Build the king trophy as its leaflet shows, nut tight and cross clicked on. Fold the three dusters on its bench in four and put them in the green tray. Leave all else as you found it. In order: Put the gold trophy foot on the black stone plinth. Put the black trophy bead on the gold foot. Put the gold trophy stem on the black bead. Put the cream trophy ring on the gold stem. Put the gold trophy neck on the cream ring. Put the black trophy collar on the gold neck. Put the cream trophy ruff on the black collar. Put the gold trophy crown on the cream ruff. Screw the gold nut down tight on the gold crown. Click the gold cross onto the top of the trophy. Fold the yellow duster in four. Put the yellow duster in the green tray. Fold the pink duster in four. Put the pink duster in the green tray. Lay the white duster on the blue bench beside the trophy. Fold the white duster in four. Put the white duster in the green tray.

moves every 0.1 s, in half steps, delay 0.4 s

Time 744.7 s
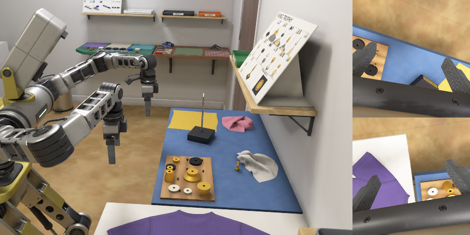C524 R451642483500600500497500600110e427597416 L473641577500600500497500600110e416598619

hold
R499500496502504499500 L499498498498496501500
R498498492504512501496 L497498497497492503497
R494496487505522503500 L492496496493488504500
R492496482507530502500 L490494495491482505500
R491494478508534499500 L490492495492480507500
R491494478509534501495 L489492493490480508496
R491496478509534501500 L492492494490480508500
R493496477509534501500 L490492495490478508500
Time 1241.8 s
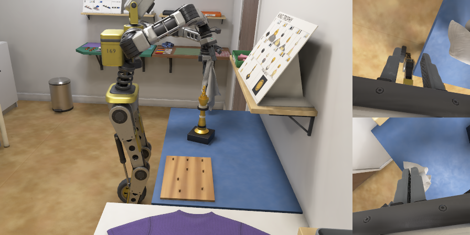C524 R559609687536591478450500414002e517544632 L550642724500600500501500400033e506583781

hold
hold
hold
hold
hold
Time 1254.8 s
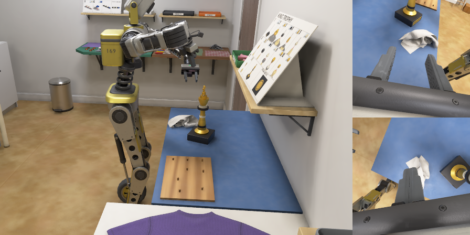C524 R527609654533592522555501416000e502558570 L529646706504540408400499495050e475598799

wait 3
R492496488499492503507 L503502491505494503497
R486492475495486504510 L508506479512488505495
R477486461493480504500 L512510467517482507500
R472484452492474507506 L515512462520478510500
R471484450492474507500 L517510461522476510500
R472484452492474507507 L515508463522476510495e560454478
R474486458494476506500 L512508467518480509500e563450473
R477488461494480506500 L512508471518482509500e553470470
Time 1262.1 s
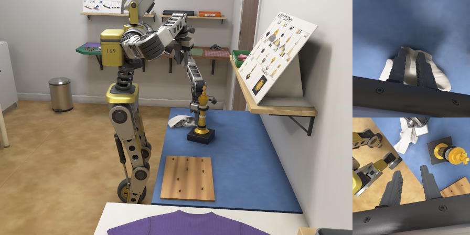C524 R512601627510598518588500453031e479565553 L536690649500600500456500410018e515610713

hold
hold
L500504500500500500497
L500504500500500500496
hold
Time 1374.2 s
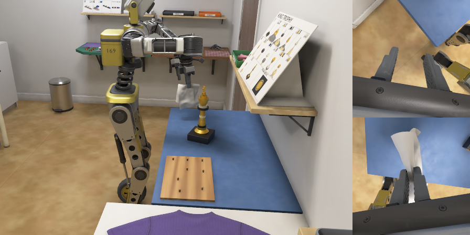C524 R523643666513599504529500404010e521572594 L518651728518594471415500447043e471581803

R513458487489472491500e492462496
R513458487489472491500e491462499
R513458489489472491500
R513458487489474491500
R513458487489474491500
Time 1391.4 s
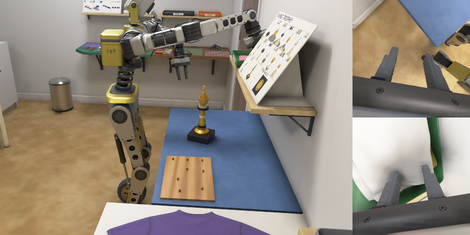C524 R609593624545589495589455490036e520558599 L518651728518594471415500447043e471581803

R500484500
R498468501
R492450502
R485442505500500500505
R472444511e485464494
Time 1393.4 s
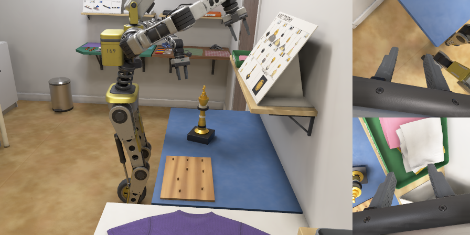C524 R583568634545589495589455490054e509543590 L518651728518594471415500447043e471581803

R435512508
R421516511501500502503
R416516513
R416516513499500503503e472492471
R415516511
R413516511501500502503
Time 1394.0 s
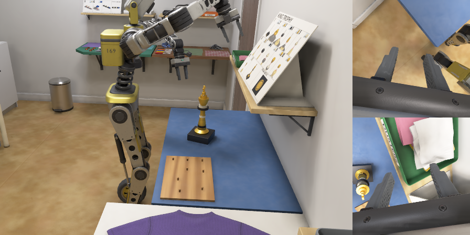C524 R568571637545589495589455490064e505543583 L518651728518594471415500447043e471581803

R414516513501500504500
R416518513501500504504
R416516513
R415516511499500503500e480488492
R423516510e484484497
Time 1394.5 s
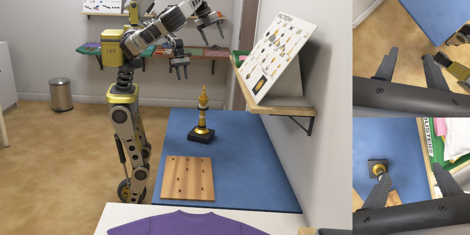C524 R544576640544590495589456490074e499542576 L518651728518594471415500447043e471581803

R434514511501500502503e487488498
R448510508501500504500e492490501
R464506505
R482504504
R494502502
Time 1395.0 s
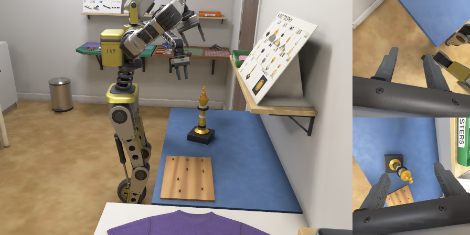C524 R524580643543590495590457490077e494539574 L518651728518594471415500447043e471581803

hold
hold
hold
hold
hold
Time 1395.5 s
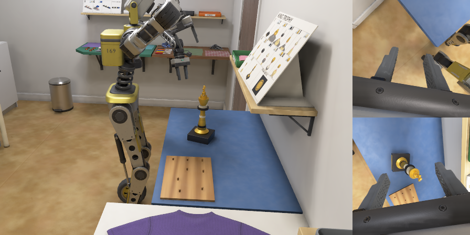C524 R520581643542591495590458490077e493538574 L518651728518594471415500447043e471581803

hold
hold
hold
hold
hold
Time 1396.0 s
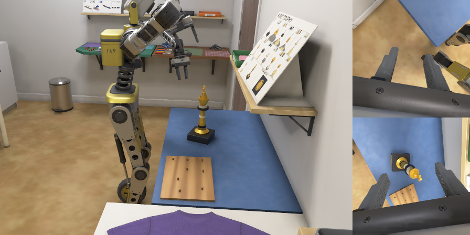C524 R520581643542591495590458490077e493538574 L518651728518594471415500447043e471581803

hold
hold
hold
hold
hold
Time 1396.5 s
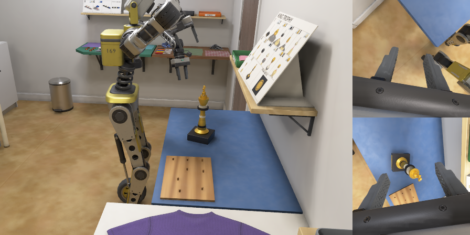C524 R520581643542591495590458490077e493538574 L518651728518594471415500447043e471581803

done
